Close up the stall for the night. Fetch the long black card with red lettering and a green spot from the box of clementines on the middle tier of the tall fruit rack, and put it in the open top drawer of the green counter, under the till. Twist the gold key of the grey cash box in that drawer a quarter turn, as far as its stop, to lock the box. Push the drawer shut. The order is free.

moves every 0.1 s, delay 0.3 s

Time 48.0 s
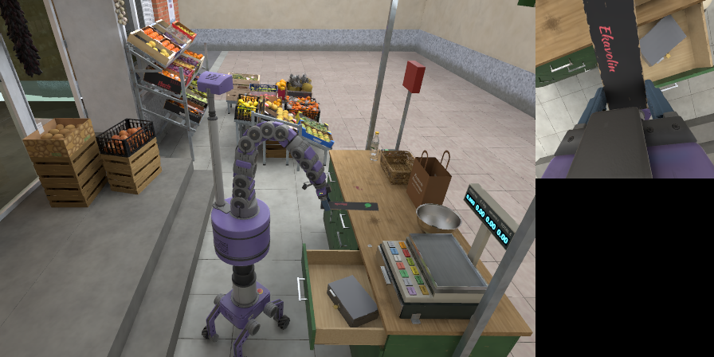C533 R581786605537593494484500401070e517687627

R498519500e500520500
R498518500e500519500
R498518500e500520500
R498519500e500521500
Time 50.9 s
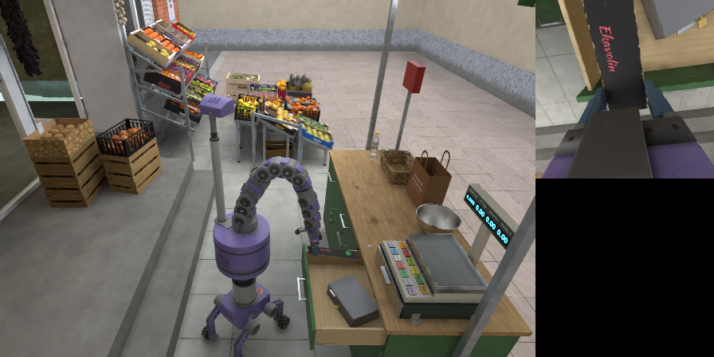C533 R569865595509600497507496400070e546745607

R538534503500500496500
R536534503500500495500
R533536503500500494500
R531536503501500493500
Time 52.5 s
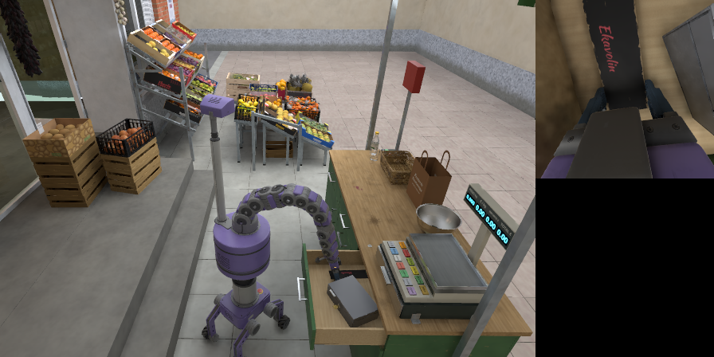C533 R603910597525597498507496400070e571791601

hold
hold
R498494500
R496486501
R493473500500501500460
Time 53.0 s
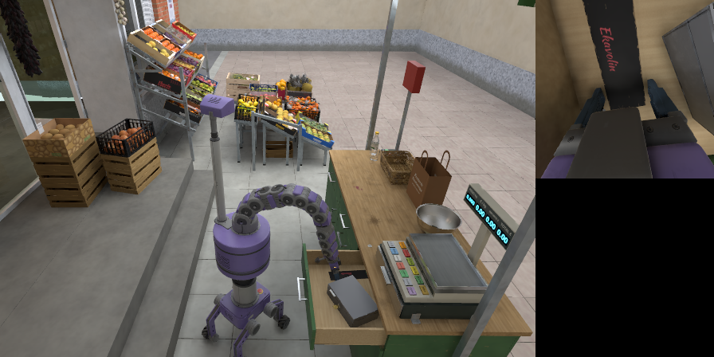C533 R603910597526597498507496400078e571791600

R490461500500501500460
R489453500500500500460
R487451500500500500465
R489449499500500500500
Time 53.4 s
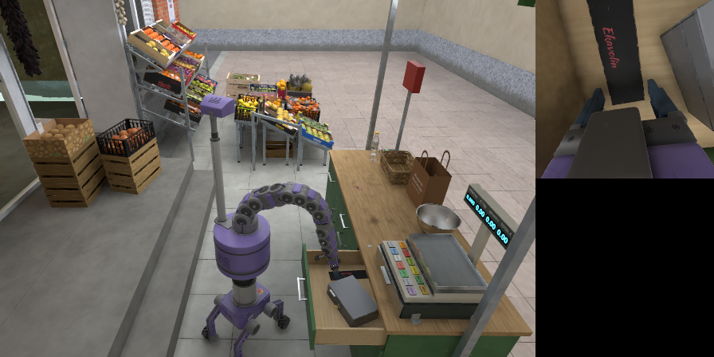C533 R601902597526597498507496400070e567780601

R489449499
R490456500
R492466500
R496479500
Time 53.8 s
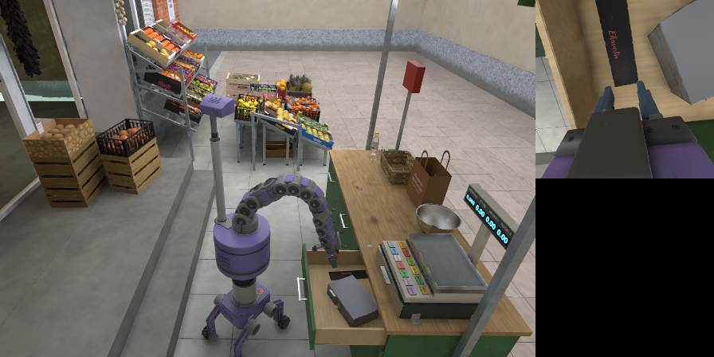C533 R597881597526596498507496400034e559761604

R499489499
R499496499
hold
hold
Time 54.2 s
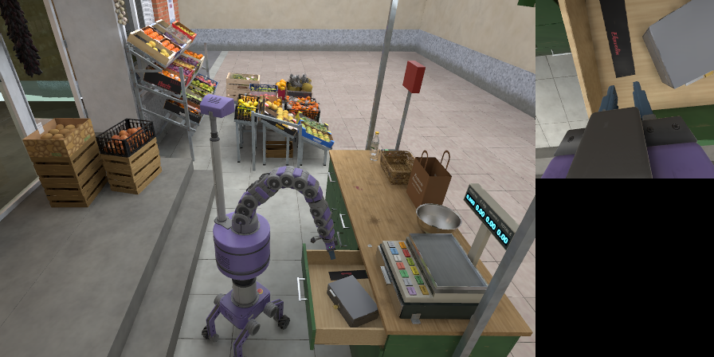C533 R594870598526597498507496400030e555753605

hold
R499499499500502500500
R499499497501505500500
R500499494502508499500
R500499491503512499500
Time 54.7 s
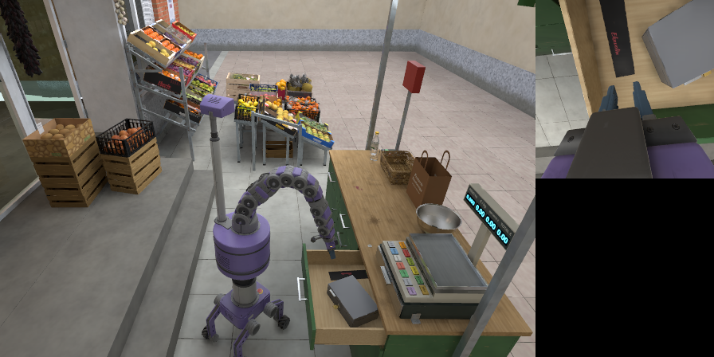C533 R594870597525597498506496400030e555753605

R499500488504515499500
R499500486504518499500
R499501484505521498500
R499501482506524498500
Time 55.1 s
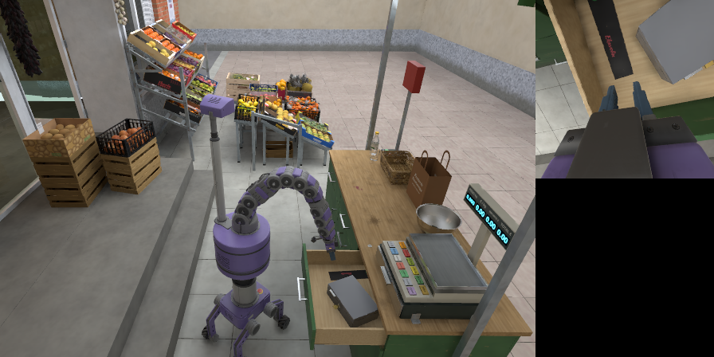C533 R595870594526597497489500401030e555753603

R499501480506527498500e500505485
R499502478507529498500e499505483
R497503477508531498500e499506482
R496503474508533498500e498506481
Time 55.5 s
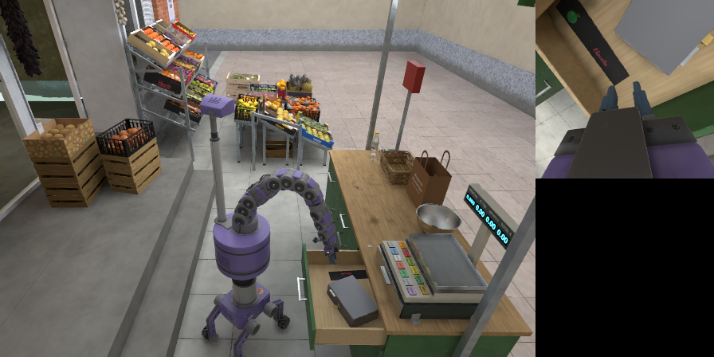C533 R595871586527596496455509411030e555755597

R496502474508534497500e498506481
R496502473508535497500e497506481
R495502472508535497500
R495503472508535496500
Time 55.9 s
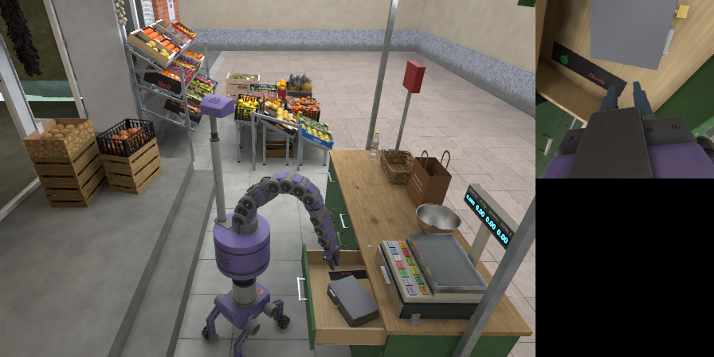C533 R594873575527596494419520445030e554757589

R494502471508536495500
R493502472509535496500e494505479
R493502472509534496500e494506477
R493502473508533496500e494506480
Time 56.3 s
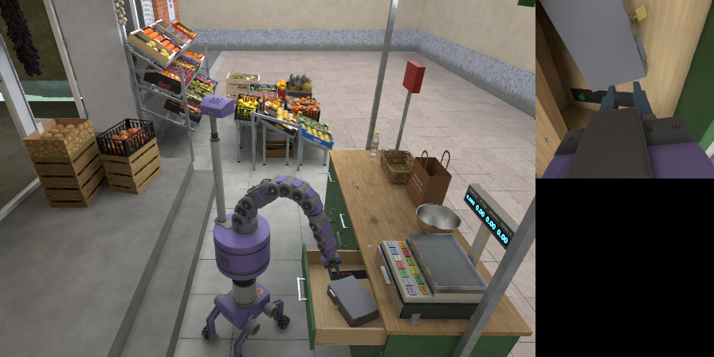C533 R592875563528595491404528496030e552760582

R491502475507532496500e494506482
R491502477507530496500
R491502479507527496500
R491503481506525496500
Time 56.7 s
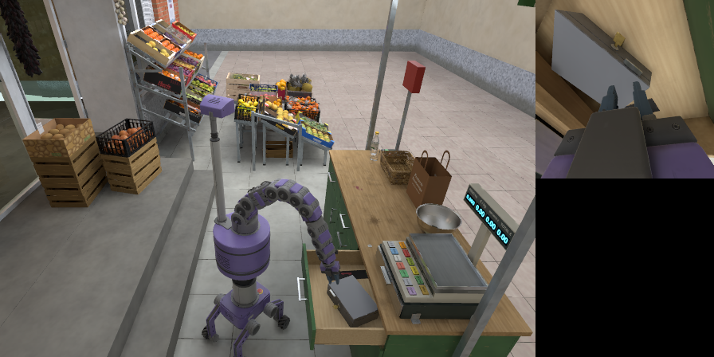C533 R590876551529595489417531546030e549762573

R492502482505523497500
R493501485505520497500e496505489
R494500487504516497500e495504489
R495500490503513498500e497503492
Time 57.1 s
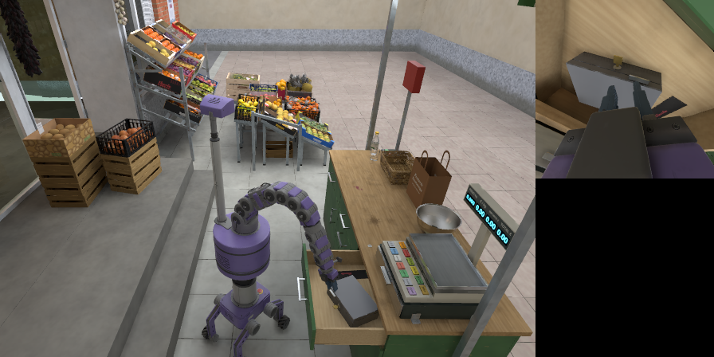C533 R586878542529595487442528577030e547763567

R496499493502509499500e499502495
R498499495501506499500e499502496
hold
R499498499
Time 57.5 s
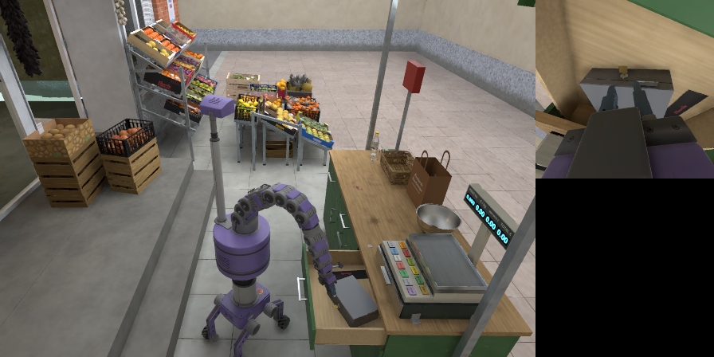C533 R584879538529595486460525588030e544764563

R499498500
hold
hold
hold
R501506499498500499500
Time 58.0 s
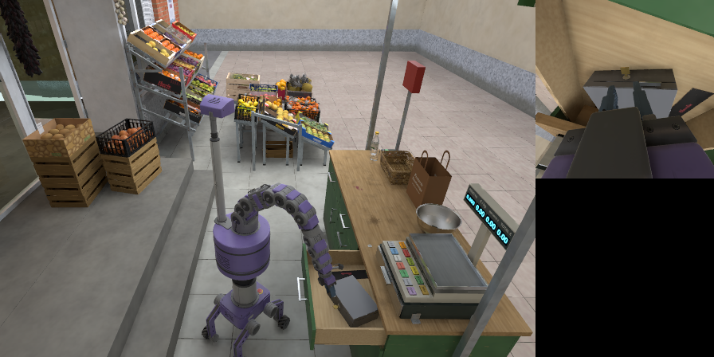C533 R584879537529595485462526589030e544764563

R504516498496500498500
R507527498494501497500
R509533497492501496500
R509535497492500496500
R509533496492500497500
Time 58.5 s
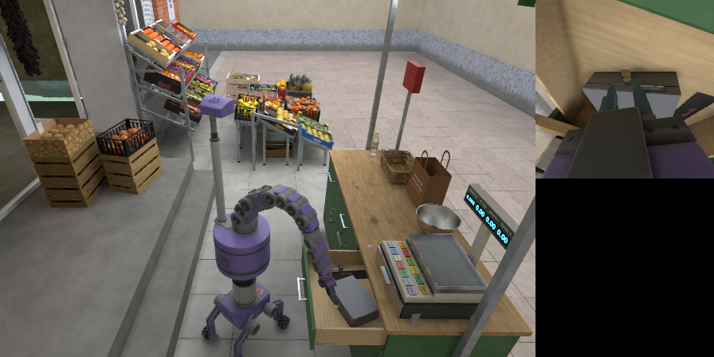C533 R587887536531593479463532587030e547771563

R508525495493500497500
R506518496495500497500
R504511497496500498500
R502507498
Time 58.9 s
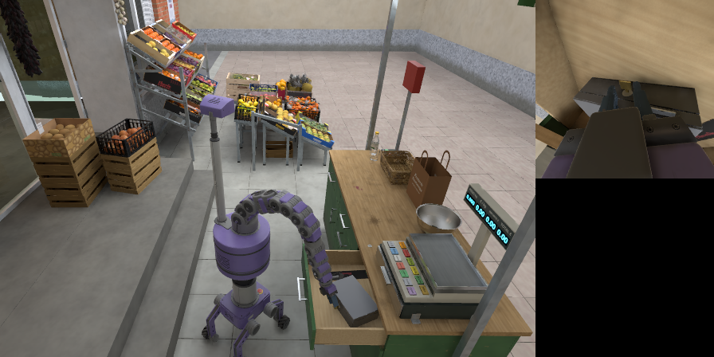C533 R590900534535589471465542584030e551786563

hold
R499500500
R499499501499500499470
hold
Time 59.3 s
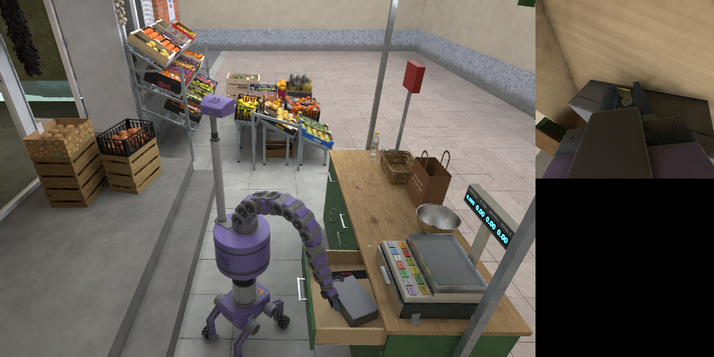C533 R592904533536587468465545582030e552791563

R499498500500500500500
hold
hold
hold
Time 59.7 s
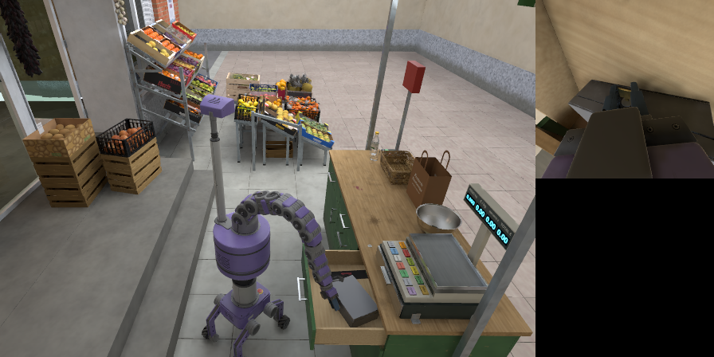C533 R592904533537587467466546582022e552791563

R498500501507500503500
R498500501515500506500
R498500501518500508500
R498500502517500508500
R498499503517500507500
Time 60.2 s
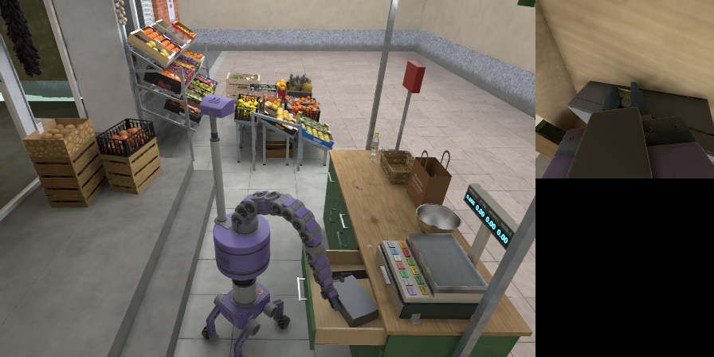C533 R592904533533591476464535586022e552790560

R498499502517500507500
R499499501517500507500
R498499501516501507510
R498499500510501505508
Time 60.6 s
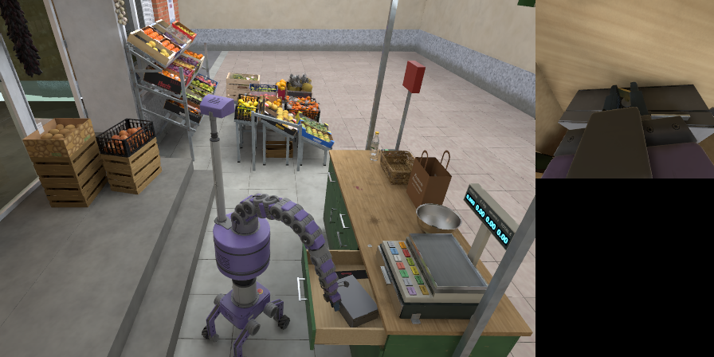C533 R592904534523597501461508592021e553790553

R499499499
hold
R500498500499500499500
R500499500493500497500
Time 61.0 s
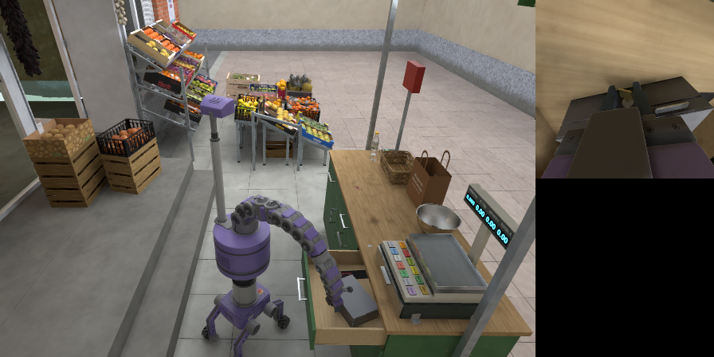C533 R591904534516597516461491592029e553794548

R500499499487500494500
R499498500484500493500
R501497499483500493500
R501497499483500493500
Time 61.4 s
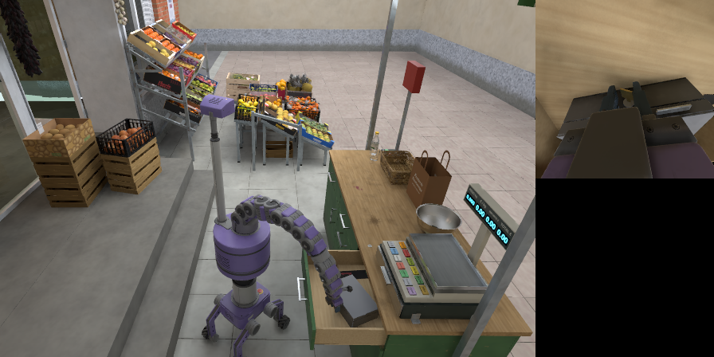C533 R591905534520598507461502592029e553792551

R500498499483500493500
R499498499483501493500
R500497499484501493500
R499498500489500496500
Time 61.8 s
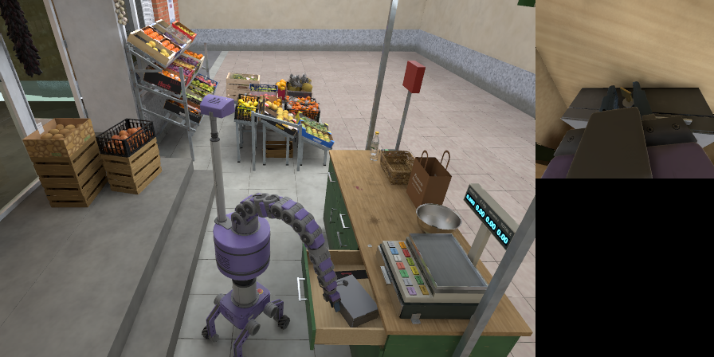C533 R592904533530594483463528588029e552789558

hold
hold
R499499501500500500471
R499499501
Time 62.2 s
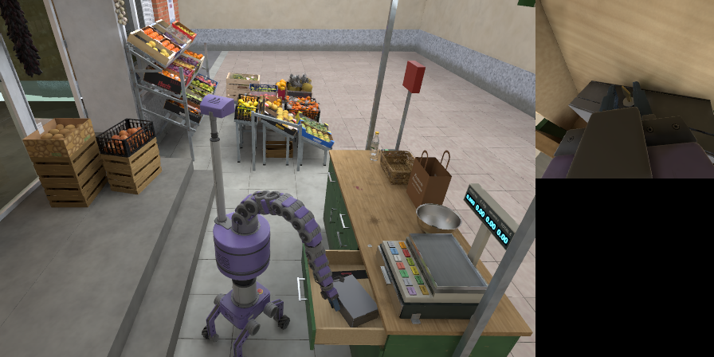C533 R592904533536588468465544583029e552791562

hold
hold
hold
hold
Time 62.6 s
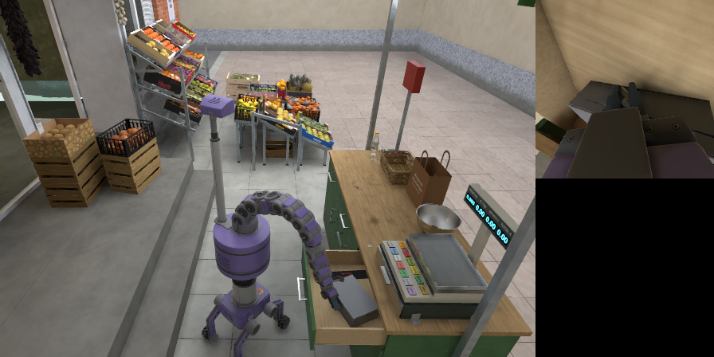C533 R592904533536588468465544583009e552791563

hold
hold
R499500499507501503500
R499500499514501506500
R499500500517501507500
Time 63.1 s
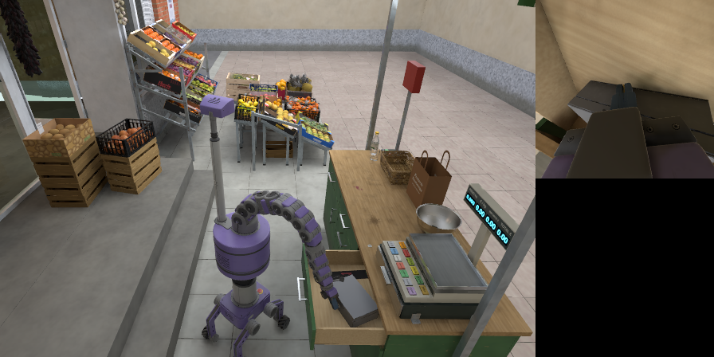C533 R592904533536588469465544583003e552791563

R498500501517501506500
R498500502517501506500
R498500502517501507500
R499500502517501507500
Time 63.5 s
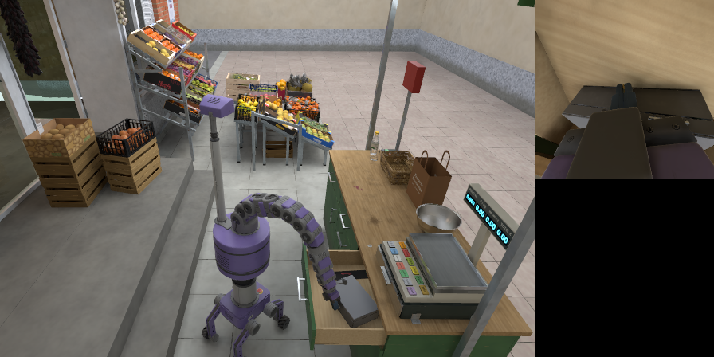C533 R592904534527596489462521590003e553789557

R498500501516501506500
R498500500509501504500
R498500500504501502500
R498500501
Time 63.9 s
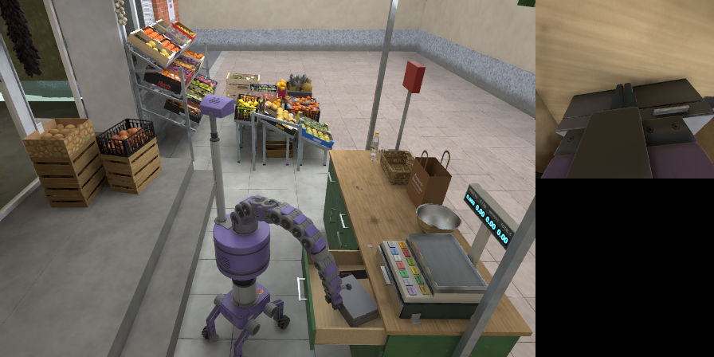C533 R592904534517598513461495592003e552793548

hold
R498500501502501501510
hold
hold
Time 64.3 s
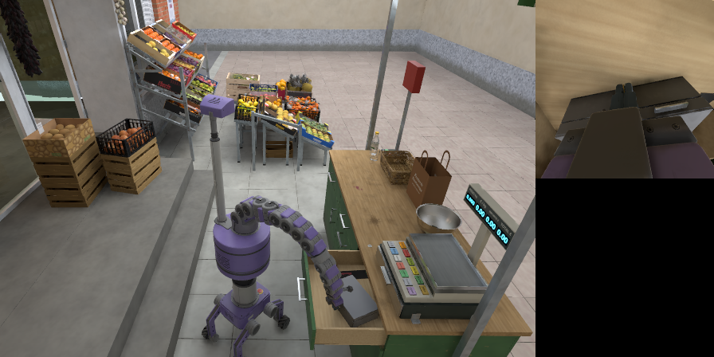C533 R592904534517598514461494592004e552794548

hold
R500497500
R499491499
R497483498
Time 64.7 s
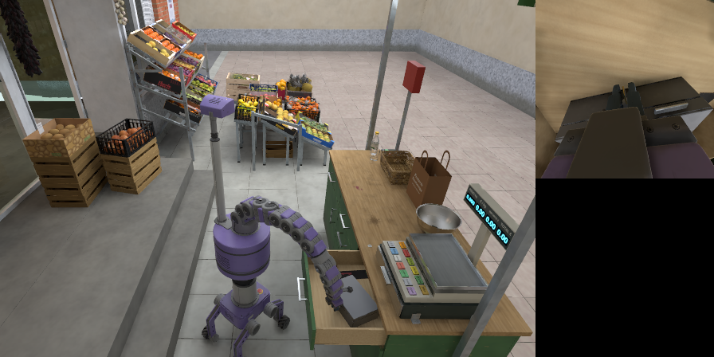C533 R591904534516597515461492592014e552794547

R495472497
R494462497500501500500
R494454500500503500500
R494451503499504501500
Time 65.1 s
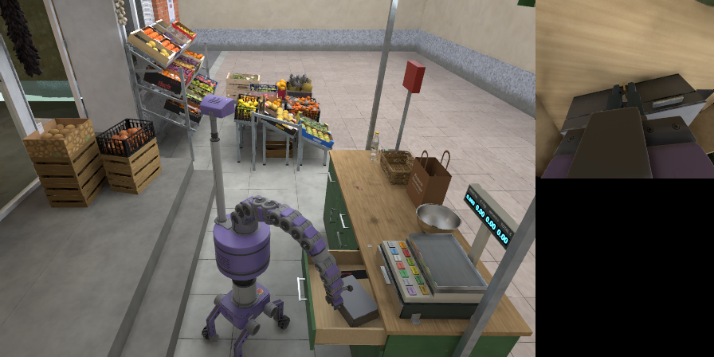C533 R590898533516597516462492592014e551788547

R494450504499505501500
R489454507499506501500
R478465508499507501500
R467478509499507501500
